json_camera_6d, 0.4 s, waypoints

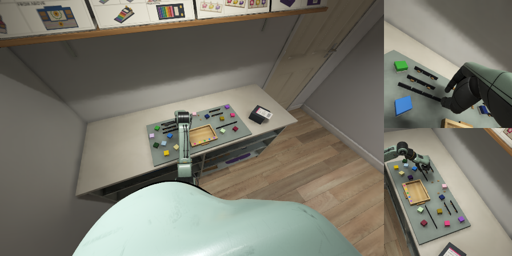R -93 -31 941, -3 53 85, -17 -84 52, 6, tips 20 39 148, 21 74 151, 8 53 90, -14 48 80. Base. Camera 826, 0 -61 -79
{"arm": {"position": [-0.093, -0.031, 0.941], "rotation": [-0.986, 0.128, -0.111, -0.167, -0.839, 0.517], "gripper": 0.006, "thumb": [0.020, 0.039, 0.148], "index": [0.021, 0.074, 0.151], "middle": [0.008, 0.053, 0.090], "ring": [-0.014, 0.048, 0.080]}, "base": [0.000, 0.000, 0.000]}

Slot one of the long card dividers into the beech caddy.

{"arm": {"position": [-0.091, -0.031, 0.938], "rotation": [-0.984, 0.131, -0.119, -0.174, -0.839, 0.516], "gripper": 0.006, "thumb": [0.020, 0.038, 0.149], "index": [0.021, 0.074, 0.150], "middle": [0.008, 0.052, 0.090], "ring": [-0.013, 0.049, 0.080]}, "base": [0.015, 0.000, 0.000]}
